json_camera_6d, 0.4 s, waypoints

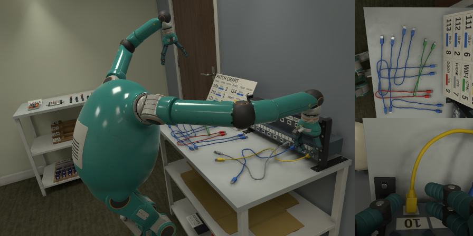R 530 134 1012, 16 87 47, -49 -34 80, 24, tips 0 -21 145, 12 20 147, -12 20 147. L -18 -353 1462, 22 85 47, 92 -35 19, 126, tips 0 75 145, 12 -74 147, -12 -74 147. Base. Camera 1413, -11 -93 -35
{"right": {"position": [0.530, 0.134, 1.012], "rotation": [-0.859, 0.354, -0.370, -0.487, -0.344, 0.802], "gripper": 0.024, "thumb": [0.000, -0.021, 0.145], "index": [0.012, 0.020, 0.147], "middle": [-0.012, 0.020, 0.147]}, "left": {"position": [-0.018, -0.353, 1.462], "rotation": [-0.330, -0.388, 0.861, 0.917, -0.348, 0.194], "gripper": 0.126, "thumb": [0.000, 0.075, 0.145], "index": [0.012, -0.074, 0.147], "middle": [-0.012, -0.074, 0.147]}, "base": [0.000, 0.000, 0.000]}

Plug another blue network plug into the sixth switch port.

{"right": {"position": [0.444, 0.114, 1.029], "rotation": [-0.969, 0.233, -0.085, -0.177, -0.407, 0.896], "gripper": 0.025, "thumb": [0.000, -0.022, 0.146], "index": [0.012, 0.021, 0.147], "middle": [-0.012, 0.021, 0.147]}, "left": {"position": [-0.019, -0.353, 1.461], "rotation": [-0.330, -0.388, 0.861, 0.917, -0.349, 0.194], "gripper": 0.126, "thumb": [0.000, 0.075, 0.145], "index": [0.012, -0.074, 0.147], "middle": [-0.012, -0.074, 0.147]}, "base": [0.000, 0.000, 0.000]}
